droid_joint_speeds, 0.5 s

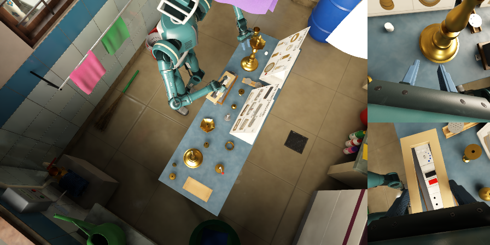R joints 41 41 -64 106 -112 62 -29, 408 -68 873, 7 52 -85, 99 -14 -1, 89. L joints 68 80 -107 107 -120 23 20, 429 363 856, 49 -23 -84, -41 -91 1, 42. Torso joints 468. Base. Camera 634 -854 2437, -20 24 -95, 87 49 -6

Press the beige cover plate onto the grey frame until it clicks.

[0.07, -0.39, -0.12, -0.40, -0.01, -0.01, -0.24, 0.26, 0.12, -0.53, -0.06, -1.01, 1.03, -0.07, -0.70, 0.62, 0.000, 0.000, 0.000, 0.000]
